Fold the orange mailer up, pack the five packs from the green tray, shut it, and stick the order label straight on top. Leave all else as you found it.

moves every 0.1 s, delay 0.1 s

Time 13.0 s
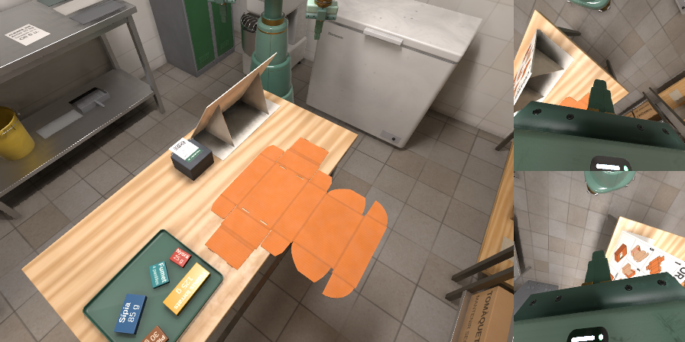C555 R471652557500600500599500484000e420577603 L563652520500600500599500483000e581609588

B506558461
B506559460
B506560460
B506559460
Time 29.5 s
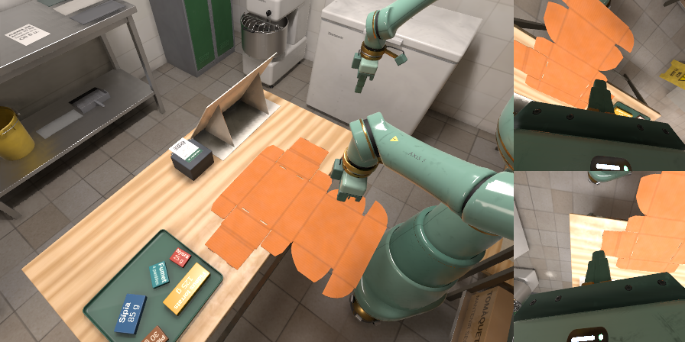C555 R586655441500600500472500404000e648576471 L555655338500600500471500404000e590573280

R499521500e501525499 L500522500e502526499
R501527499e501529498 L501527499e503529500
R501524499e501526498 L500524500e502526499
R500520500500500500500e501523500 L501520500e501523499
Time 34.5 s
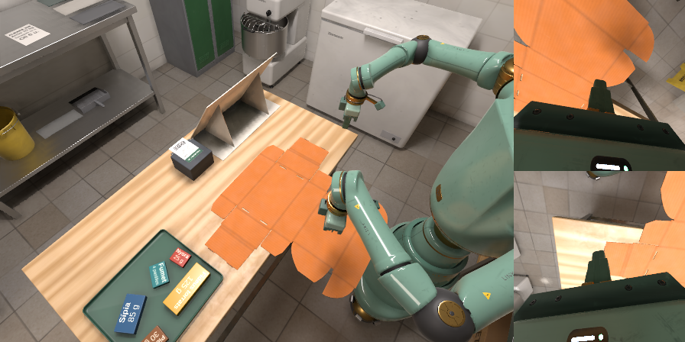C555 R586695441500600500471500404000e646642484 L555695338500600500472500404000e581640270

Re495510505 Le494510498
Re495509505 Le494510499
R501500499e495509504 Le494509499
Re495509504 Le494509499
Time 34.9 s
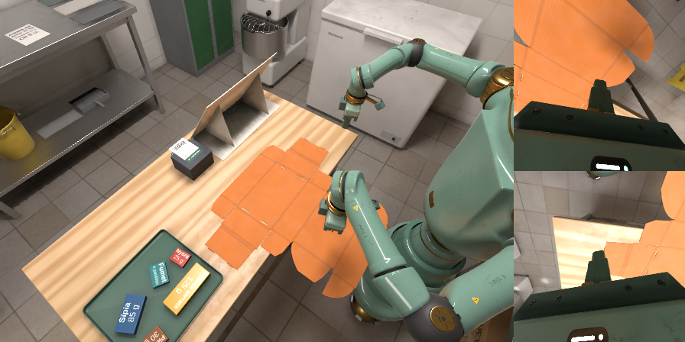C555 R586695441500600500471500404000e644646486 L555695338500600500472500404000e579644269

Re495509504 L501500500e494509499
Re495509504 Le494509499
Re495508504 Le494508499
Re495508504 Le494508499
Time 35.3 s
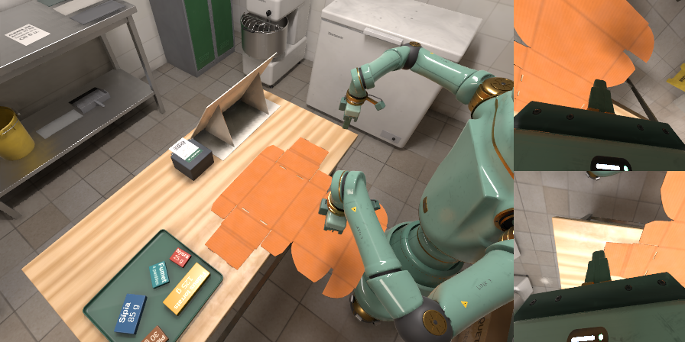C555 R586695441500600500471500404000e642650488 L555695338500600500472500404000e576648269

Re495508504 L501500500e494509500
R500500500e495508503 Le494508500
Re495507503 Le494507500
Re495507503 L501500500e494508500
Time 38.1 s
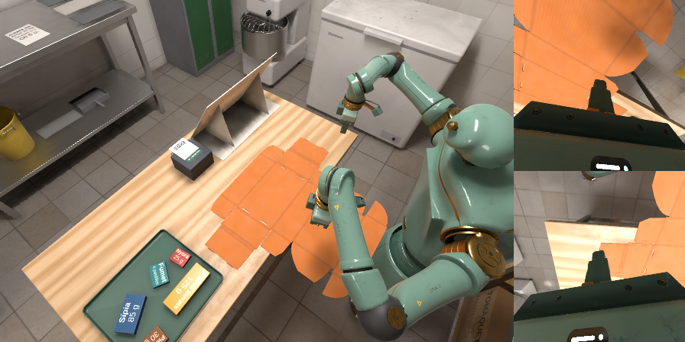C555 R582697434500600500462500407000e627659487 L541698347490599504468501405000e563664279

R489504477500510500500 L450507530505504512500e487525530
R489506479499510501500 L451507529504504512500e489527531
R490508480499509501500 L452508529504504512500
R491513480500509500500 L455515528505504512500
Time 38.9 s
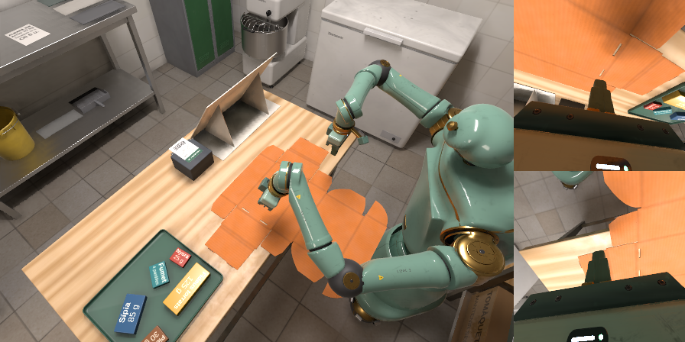C555 R573711416500600501440501420000e613665476 L504714369464592517457500410000e558687300

R499535496499500500500e497527500 L498535501
R501520498 L500520499
R501506500
L501500500
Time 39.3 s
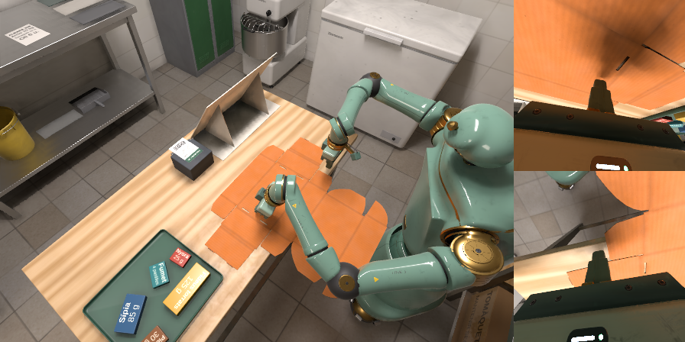C555 R572723415500600500440500420000e612673476 L503726370463591518457500410000e559693299

hold
hold
L501499500
R501505500 L501503500
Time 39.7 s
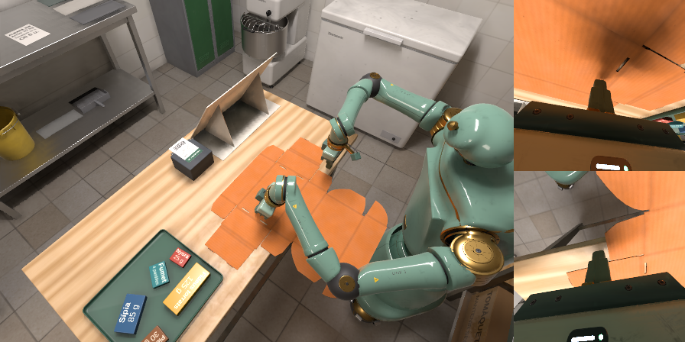C555 R572723415500600500440500420000e612673476 L503726370463591518457500410000e559693299

R501515499 L501510500
R500517498 L501515500
L501513500
R501503499 L501508499
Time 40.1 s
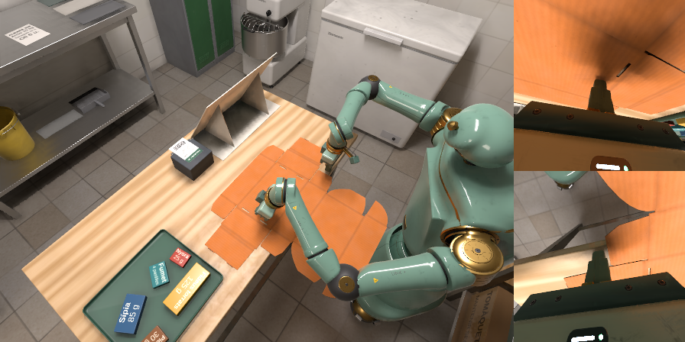C555 R572729414500600500440500420000e612676476 L503730370463591518457500410000e560695299

R500506500
R498507499 L501509500
R497504497
R496502495
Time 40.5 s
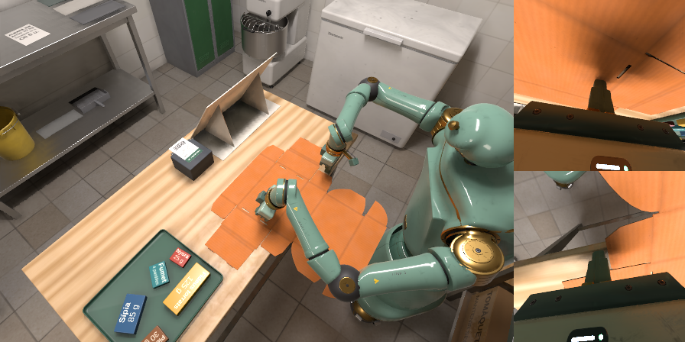C555 R572730414500600500440500420000e611678475 L503730370462591518457500410000e560695299

R496502495
R497502497
hold
R498502498
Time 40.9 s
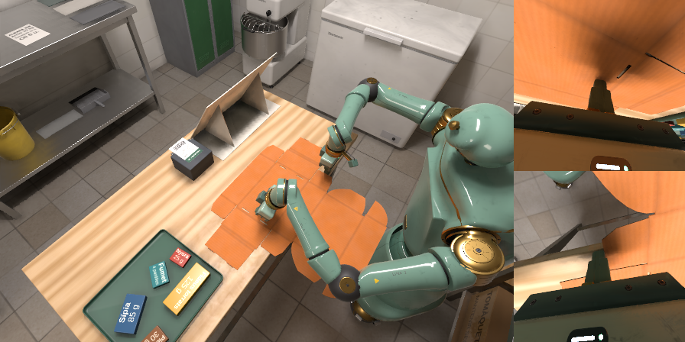C555 R571730413500600500439500420000e610677474 L503730370462591518457500410000e560695299

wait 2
R497495497494500505500 L501507500
R497487496488500509500 L501506500
R496481496485500511500 L501505500
R494481494485500511500
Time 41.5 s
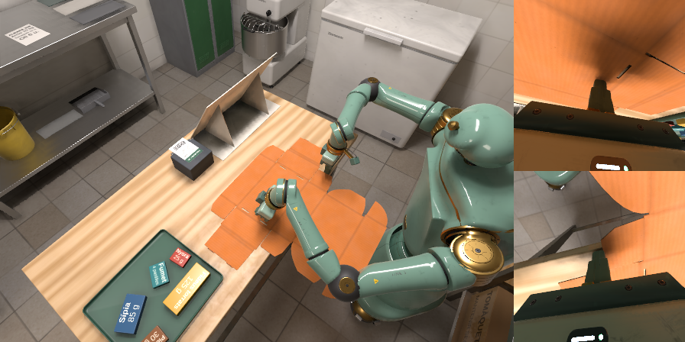C555 R571727412492599489440487421000e616680480 L503730370462591518457500410000e560695299

R492483491485500512500e517517513
R490485488486500511500e513518509
R487488484489500508500
R484492481494500505500
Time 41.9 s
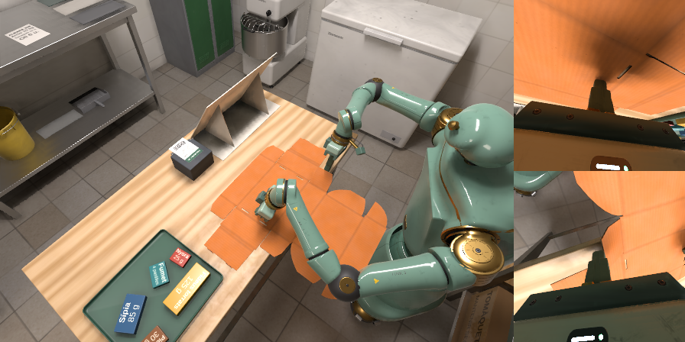C555 R568720408477592469444461426000e621685483 L503730369462591518457500410000e560695299

R482497479500501501500
R481501478505501496500
R480504476508500493500
R483500477510500493500
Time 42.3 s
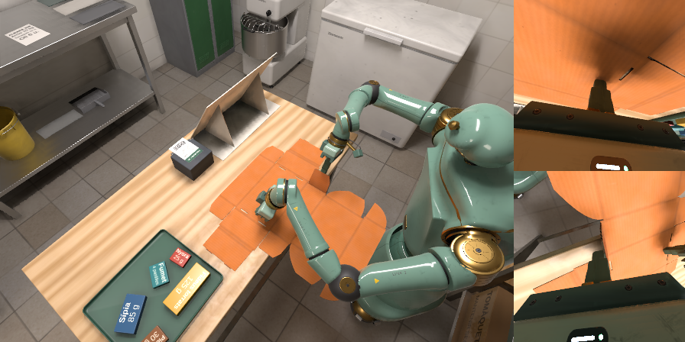C555 R561718400479593471444464426000e610681473 L503730369463591518457500410000e560695299

R484506479512500492500
R485513480512500491500
R488517485511500492500
R492517489510500493500
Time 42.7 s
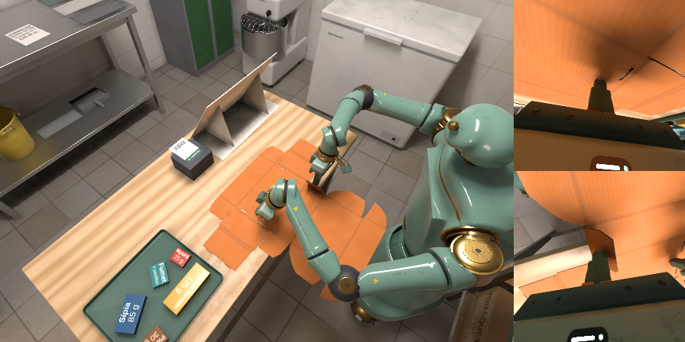C555 R554722391491599488440485421000e599675456 L503730369463591518457500410000e560695299

R495516494508500494500
R497514496507500495500
R498508498504500497500
R499501500 L501502501
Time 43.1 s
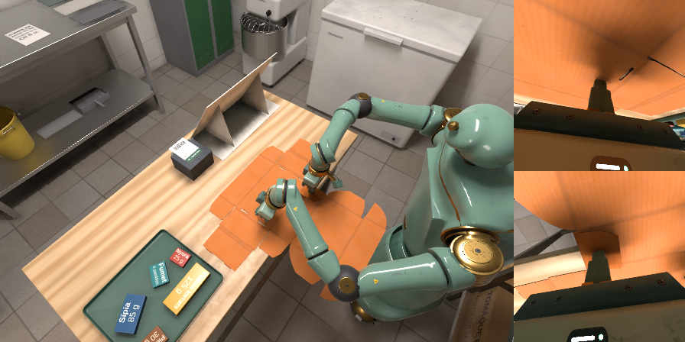C555 R553728388500600500440500420000e595675447 L503730369463591518457500410000e560695299

R501491502 L501489500
R503480504 L503472498500500499500
R505469505e503483505 L508459489500499499500
R506464506500500500526 L514458479499499497500
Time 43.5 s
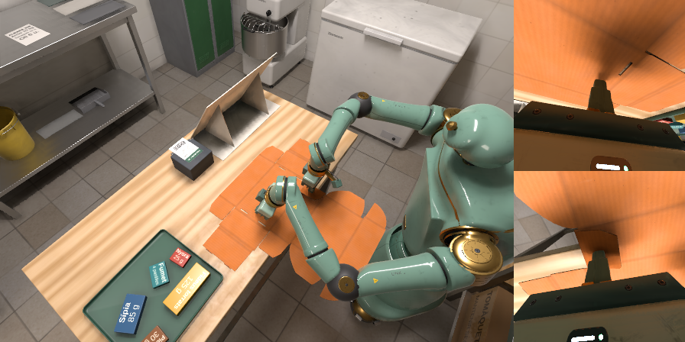C555 R553722389500600500440500420000e596670449 L504722369463591518457500410000e559689297

R510466508 L519467468498498495500
R515471510 L524477461498498494500
R519483511 L527484458497498493500
R520494511 L528487456497497492500
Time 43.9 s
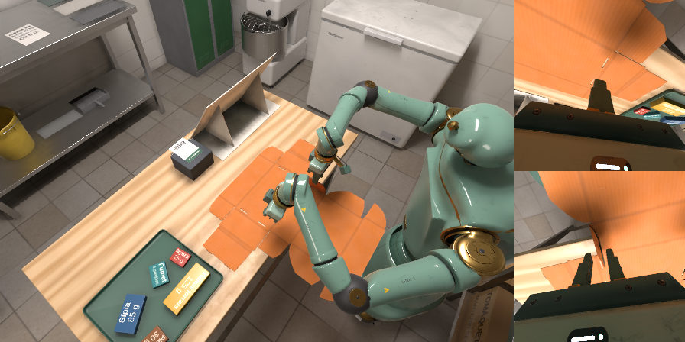C555 R558709393500600500440500420026e599661454 L513709354469594515459501409000e561681283

R514499508 L527488456497497492500
L527488455497498493500
L528488454497498493500
L528487455497497492500
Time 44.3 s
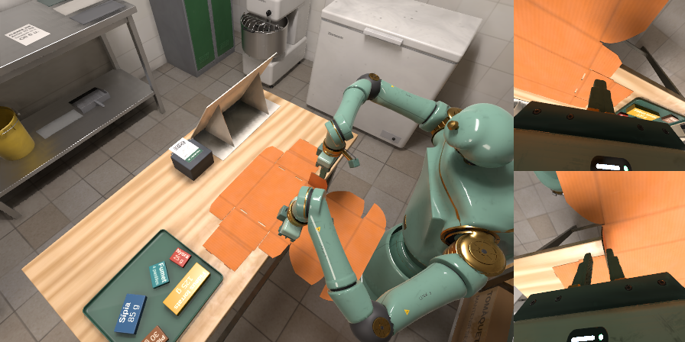C555 R562708396500600500440500420026e601661457 L524704335477597510463501407000e568675267

L528487456497497492500
L528487456497498493500
L528488455498498493500
L528488455498497492500
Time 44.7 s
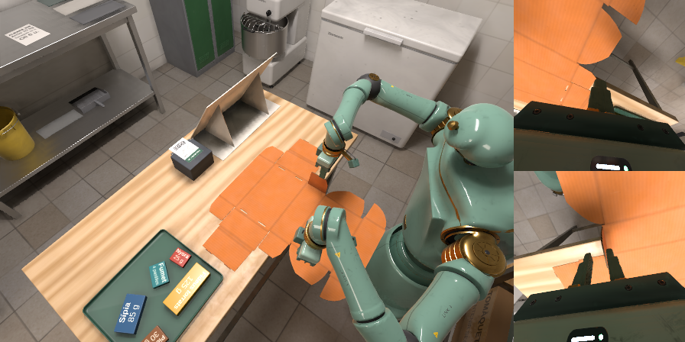C555 R562708396500600500440500420026e601661457 L538698314488599505467501406000e579670253

L528487456497497492500
L526488459497498493500
L520491468498499495500
Re500499500 L514494478498499496500e516493490
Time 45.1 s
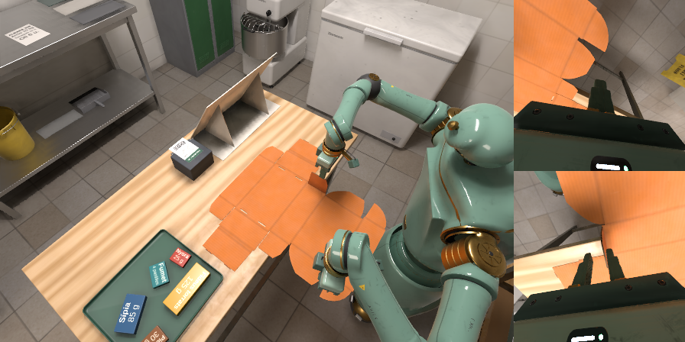C555 R562708396500600500440500420026e601661457 L547693298496600502469501405000e591667243

Re500499500 L511495484498499496500e515488492
L510495486499499497500e516488493
Re499503500 L506497491e510492494
hold
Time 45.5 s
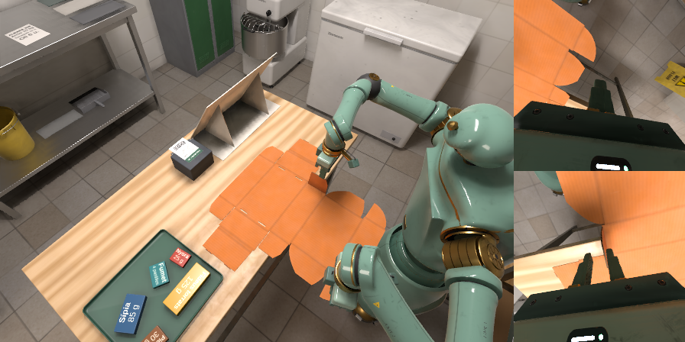C555 R562708396500600500440500420026e601661457 L551691291500600501471501404000e597663240

hold
hold
hold
hold
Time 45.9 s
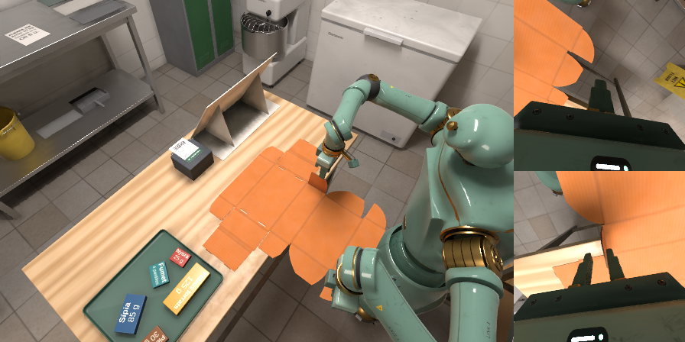C555 R562708396500600500440500420026e601661457 L551691291500600500471501404000e596663240

L501500500
L502499500
R501499499
hold
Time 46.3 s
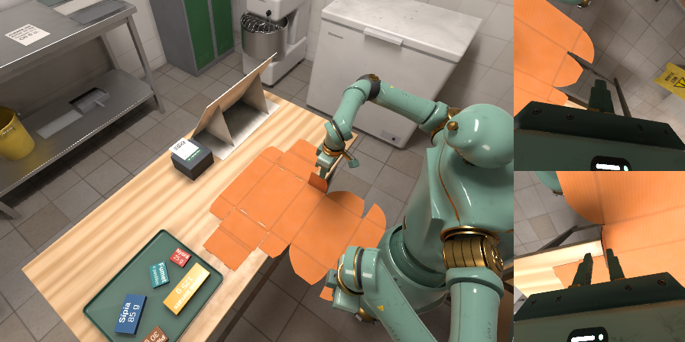C555 R562708396500600500440500420026e601661457 L552691291500600500471500404000e597663240

hold
R501501500
R500510499
R499519499
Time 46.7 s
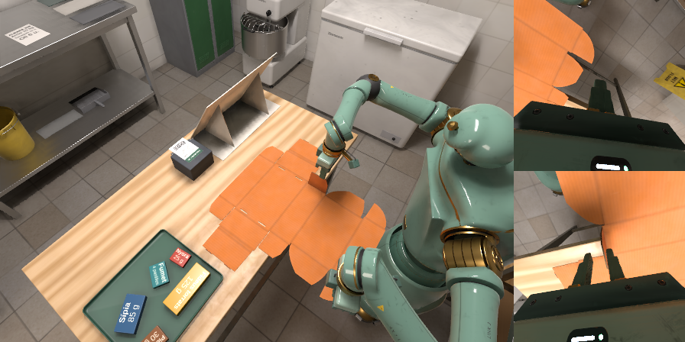C555 R562710395500600500439500420026e600662457 L552691291500600500471500404000e597663240

R499522499500501500500
R500521499
R501519499
R501514499
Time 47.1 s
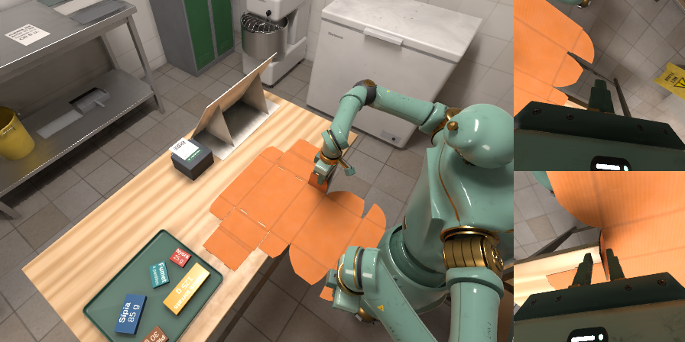C555 R562719395500600500439500421026e600668457 L552691291500600500471500404000e597663240

R500508500
hold
hold
R501499500500500500474
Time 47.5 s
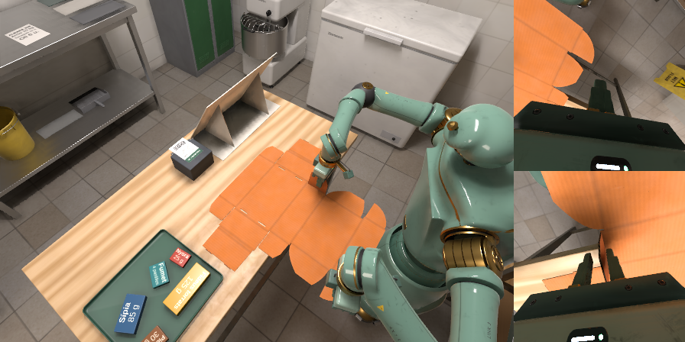C555 R562721395500600500439500421026e599670457 L552691291500600500471500404000e597663240

hold
hold
hold
hold
hold
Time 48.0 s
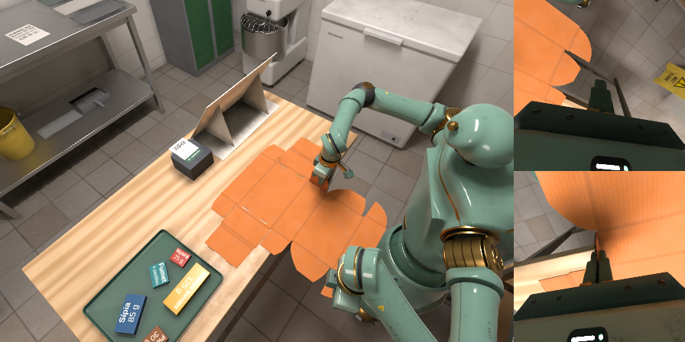C555 R562721395500600500439500421002e599669457 L552691291500600500471500404000e597663240

R500499500
R499491500498500498500
R498484503496499496500
R497488513497493496500e504501508
R496495522499487498500e505508511
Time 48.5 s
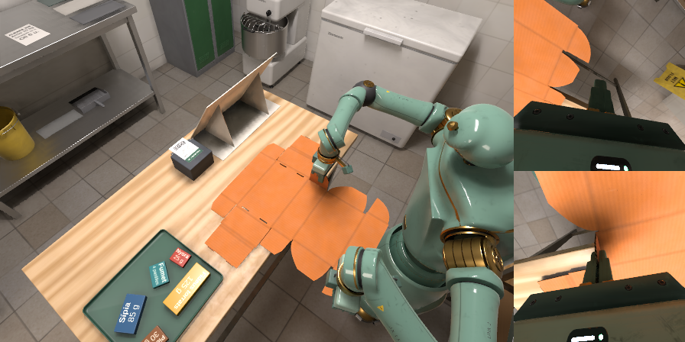C555 R561717397505600497443500418002e600669459 L552691291500600500471501404000e597663240

R494499526500484500500
R493499525500482500500
R490499522500482500500
R487500519500483500500
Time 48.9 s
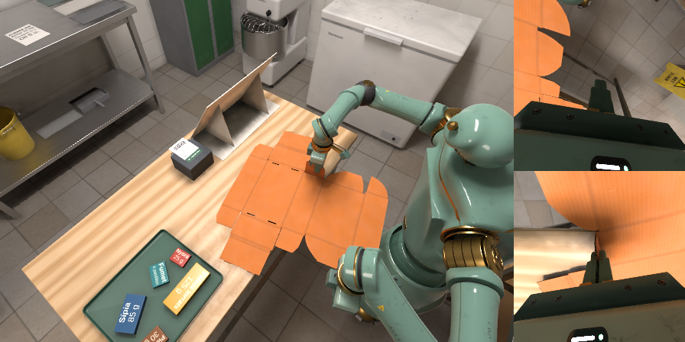C555 R557717408506600497467500406002e602672463 L552691291500600500471500404000e597663240

R484500514500482500500
R482500509501482500500
R479499504501482501500
R478499500500482501500
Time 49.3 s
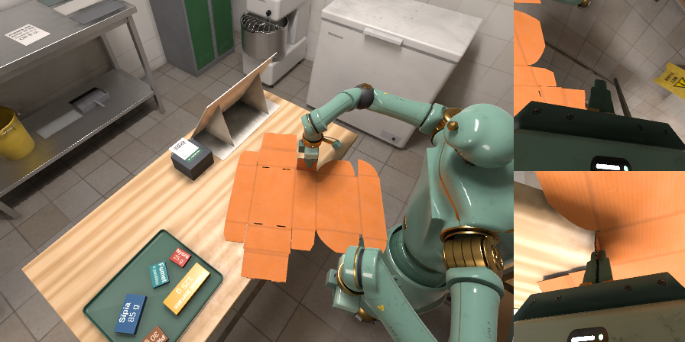C555 R549717412507600500494500400002e600675459 L552691291500600500471500404000e597663240

R477499497500482501500
R477500495500482501500
R477499493500482501500
R478499492500482501500e490506470
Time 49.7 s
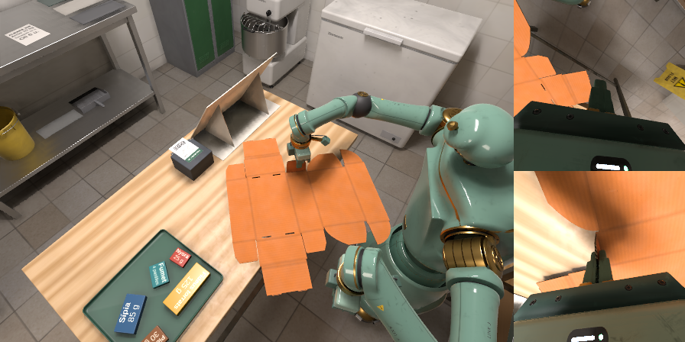C555 R539717411507600501522499402002e596677449 L552691291500600500471500404000e597663240

R479499493501482501500
R480500496501482501500
R481499500500482501500
R484499505500482501500
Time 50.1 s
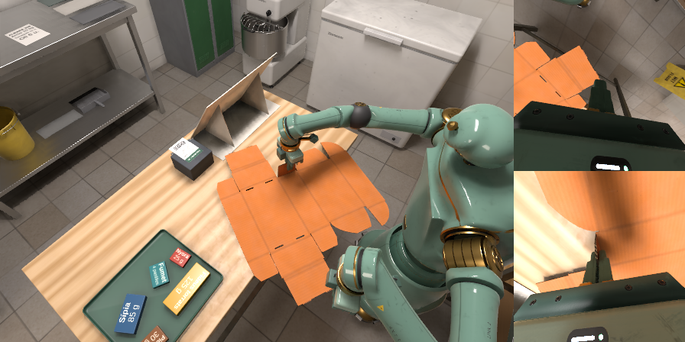C555 R530717409506600502548499412002e593677436 L552691291500600500471500404000e597663240

R489498512501482501500
R495498519501483501500
R502499528501483501500
R508499535501484500500
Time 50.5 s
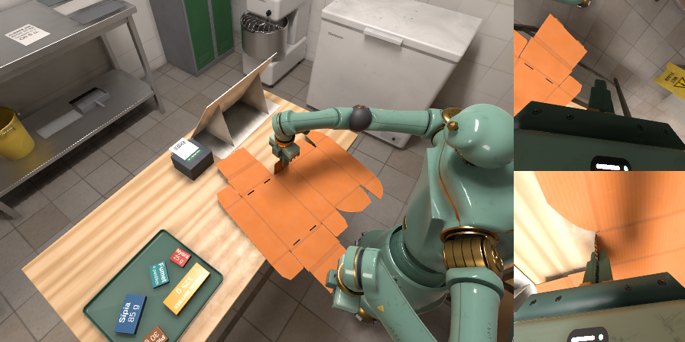C555 R528717417504600504570500429002e593678438 L552691291500600500471501404000e597663240

R510499533500488500500
R508500525500492500500
R505500514500495499500
hold
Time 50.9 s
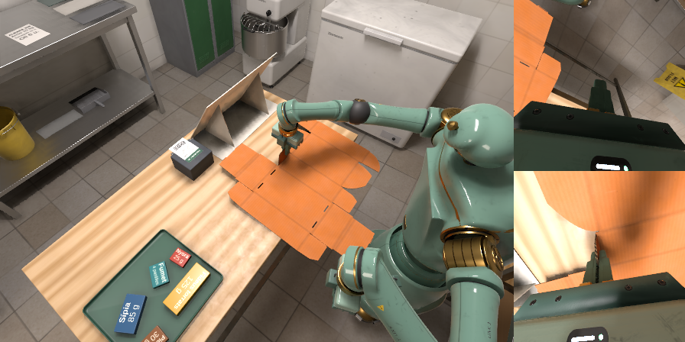C555 R531717428504600504580500440002e596681448 L552691291500600500471501404000e597663240

R501499500
R501499500501500500500
hold
hold
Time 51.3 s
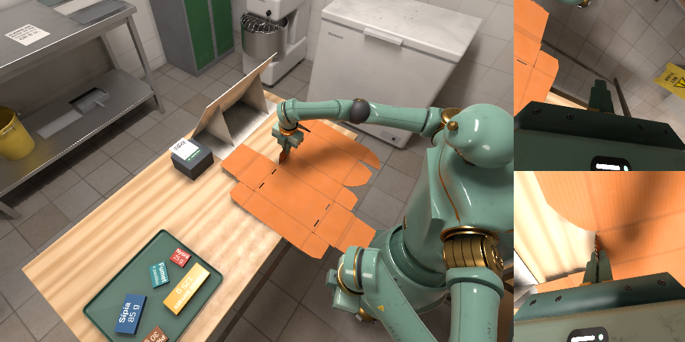C555 R531717428504600505580500440002e596681448 L552691291500600500471500404000e597663240

R504499512501496500500
R507499525501491500500
R510499536500487499500e512500527
R512499541500485499500e515500531
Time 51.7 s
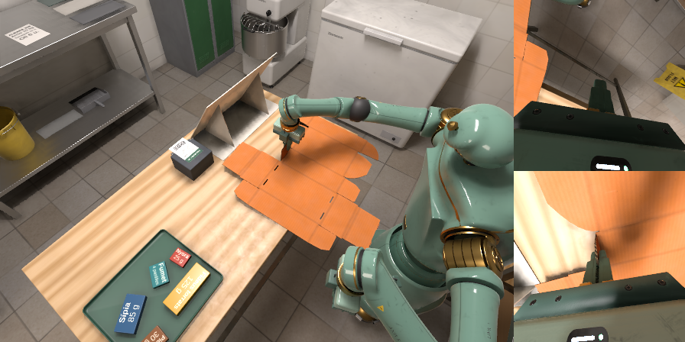C555 R533717438503600506586500450002e599682455 L552691291500600500471501404000e597663240

R512499544500484500500e517500532
R512499545500484500500e517502528
R511498546500485500500
R512499545500486500500
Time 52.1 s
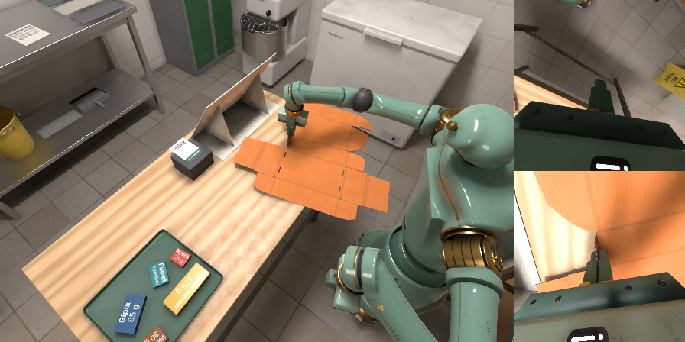C555 R538717457502600506596500473002e606683468 L552691291500600500471501404000e597663240

R514500544501488500500
R515500544501490500500e519500522
R515499542500490500500e518498520
R514499539500490500500
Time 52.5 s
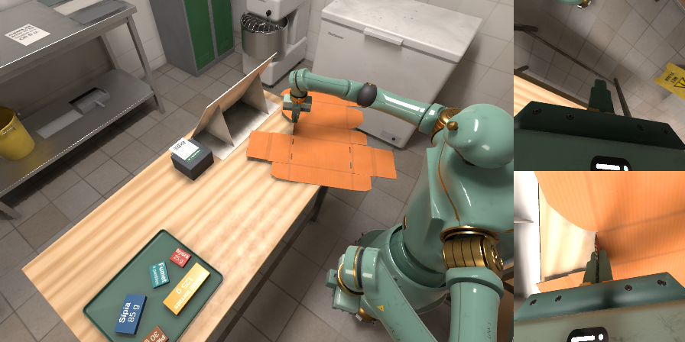C555 R544717476501600506600500490002e613683477 L552691291500600500471501404000e597663240

R510499531501492500500
R507500524500494500500
R505508515497497500500
R502514507495499501500
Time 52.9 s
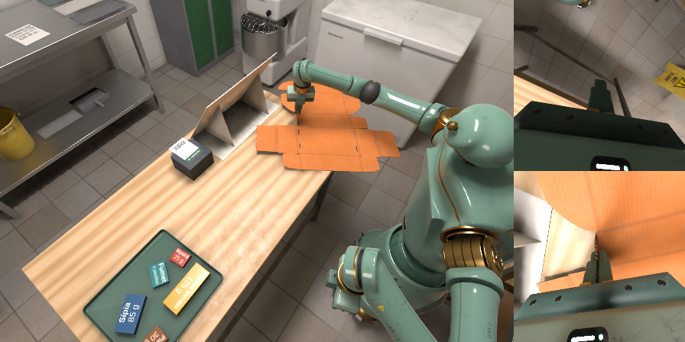C555 R547718487501600504600499500002e617685480 L552691291500600500471501404000e597663240

R500510502496500501500
R500503500
hold
hold
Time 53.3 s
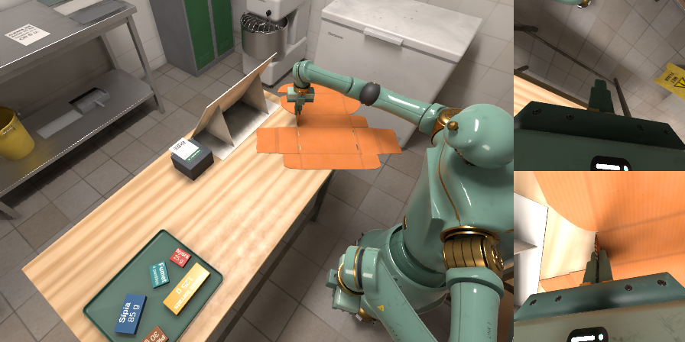C555 R547721488500600501600500500002e617686480 L552691291500600500471500404000e597663240

hold
R501500499499500500524
hold
hold
hold
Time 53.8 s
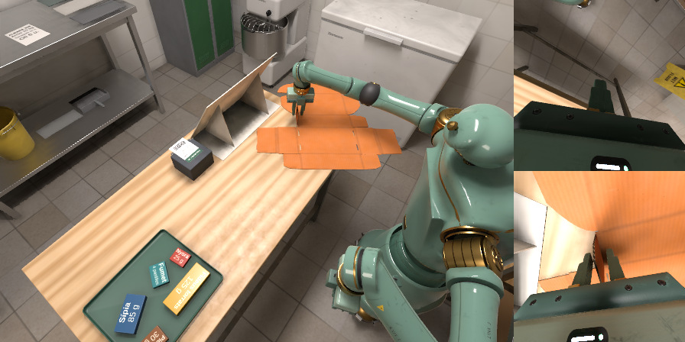C555 R547721488500600500600500500026e617687480 L552691291500600500471500404000e597663240

R500492500
R500479500
R502466498500500500474
R505457495500501500500e501468504
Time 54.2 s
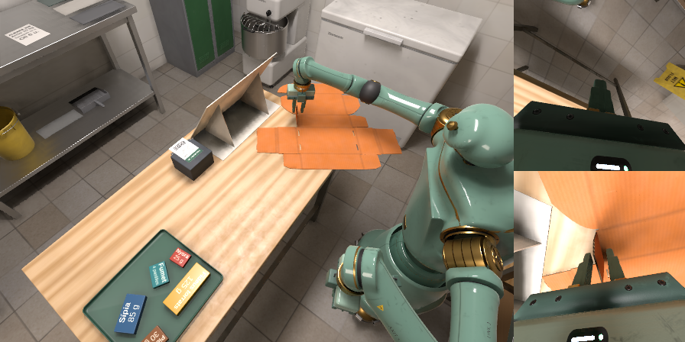C555 R547713487500600500600500500019e616681480 L552691291500600500471500404000e597663240

R507462492500506500500e506466507
R509477491499513500500e509476508
R510489488499517500500
R511495486500518500500
